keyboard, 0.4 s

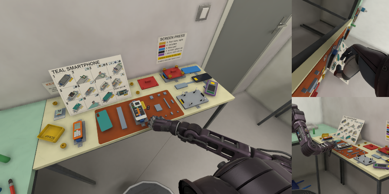R 39 535 327, -33 36 87, -93 0 -36, 9, tips 14 24 90, 15 54 91, 5 36 62, -8 34 55, -18 33 50. Base. Head -20 49. Camera 581, 0 75 66, 100 0 0

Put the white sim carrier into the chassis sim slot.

> a1 r1 w5 k25 l10
